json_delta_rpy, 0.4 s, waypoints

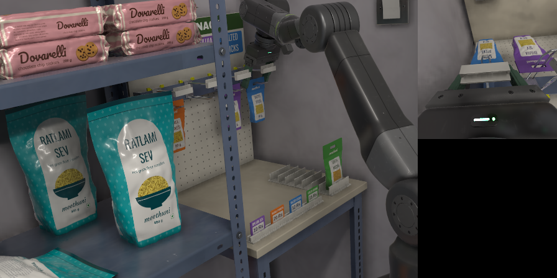R 803 -63 292, 37 14 -92, -35 94 0, 84. Base. Camera -539 658 547, 89 -36 -27, -40 -91 -10

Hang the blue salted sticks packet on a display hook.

{"arm": {"position": {"x": 1.7, "y": 0.9, "z": -0.5}, "grip": 0.91}, "base": {"forward": -0.1, "left": 0.0, "turn_left": 0.0}}
